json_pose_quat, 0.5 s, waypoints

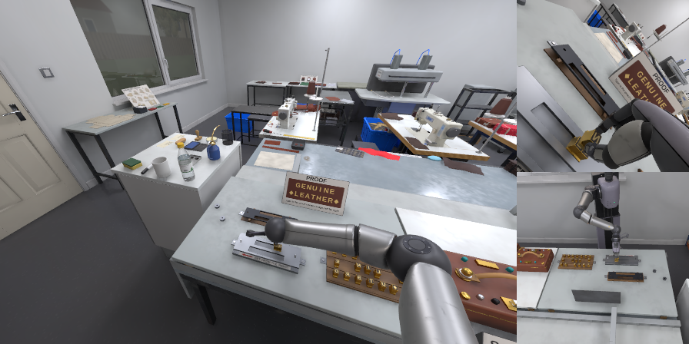R 564 -72 74, 0 0 -100, 95 -30 0, 6, tips 13 24 104, 14 48 106, 5 38 53, -9 36 47. Base. Camera 140 -1 672, 82 0 -57, 0 -100 0
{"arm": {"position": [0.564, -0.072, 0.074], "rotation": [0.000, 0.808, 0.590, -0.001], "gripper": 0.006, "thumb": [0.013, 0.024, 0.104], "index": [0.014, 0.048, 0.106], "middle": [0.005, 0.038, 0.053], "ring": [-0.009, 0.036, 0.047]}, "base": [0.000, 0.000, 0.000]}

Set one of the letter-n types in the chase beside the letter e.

{"arm": {"position": [0.569, -0.050, 0.049], "rotation": [0.000, 0.807, 0.591, 0.002], "gripper": 0.000, "thumb": [0.015, 0.034, 0.102], "index": [0.014, 0.039, 0.103]}}
